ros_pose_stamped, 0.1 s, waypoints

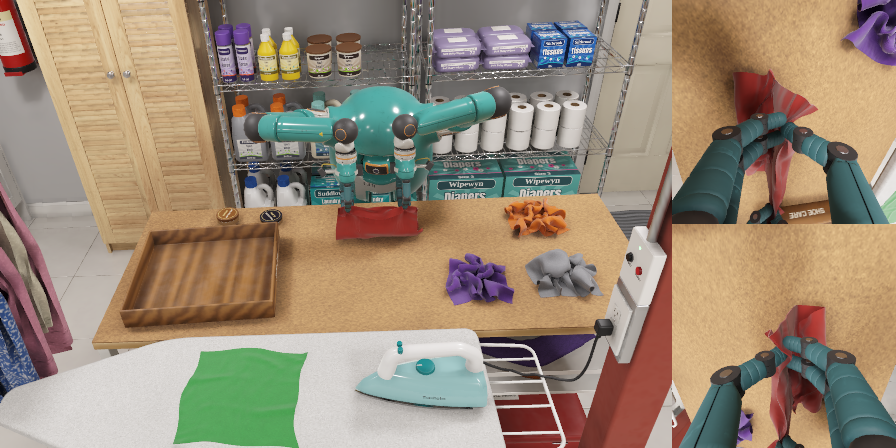R 525 -108 128, 16 -1 -99, -98 -8 -16, 0, tips 0 -5 142, 12 7 145, -12 7 145. L 520 60 132, 16 0 -99, 98 9 16, 0, tips 0 5 142, 12 -6 144, -12 -6 145. Base. Camera 1967 -32 1102, -81 -6 -58, -4 100 -5
right_pose: {position: {x: 0.5253, y: -0.1079, z: 0.1277}, orientation: {x: -0.732, y: 0.677, z: -0.062, w: 0.050}}
right_gripper: {position: 0.0000}
right_thumb: {thumb_x: 0.0000, thumb_y: -0.0047, thumb_z: 0.1422}
right_index: {index_x: 0.0115, index_y: 0.0067, index_z: 0.1451}
right_middle: {middle_x: -0.0115, middle_y: 0.0072, middle_z: 0.1448}
left_pose: {position: {x: 0.5204, y: 0.0598, z: 0.1317}, orientation: {x: 0.672, y: 0.736, z: 0.055, w: 0.059}}
left_gripper: {position: 0.0000}
left_thumb: {thumb_x: 0.0000, thumb_y: 0.0051, thumb_z: 0.1425}
left_index: {index_x: 0.0115, index_y: -0.0055, index_z: 0.1441}
left_middle: {middle_x: -0.0115, middle_y: -0.0063, middle_z: 0.1445}
base: {forward: 0.0000, left: 0.0000, turn_left: 0.000}

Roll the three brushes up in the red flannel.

right_pose: {position: {x: 0.4996, y: -0.1104, z: 0.1262}, orientation: {x: -0.731, y: 0.677, z: -0.069, w: 0.058}}
right_thumb: {thumb_x: 0.0000, thumb_y: 0.0088, thumb_z: 0.1347}
right_index: {index_x: 0.0115, index_y: -0.0068, index_z: 0.1387}
right_middle: {middle_x: -0.0115, middle_y: -0.0066, middle_z: 0.1385}
left_pose: {position: {x: 0.4934, y: 0.0578, z: 0.1294}, orientation: {x: 0.670, y: 0.734, z: 0.077, w: 0.084}}
left_gripper: {position: 0.0007}
left_thumb: {thumb_x: 0.0000, thumb_y: -0.0105, thumb_z: 0.1334}
left_index: {index_x: 0.0115, index_y: 0.0069, index_z: 0.1382}
left_middle: {middle_x: -0.0115, middle_y: 0.0063, middle_z: 0.1384}
base: {forward: 0.0000, left: -0.0001, turn_left: 0.000}
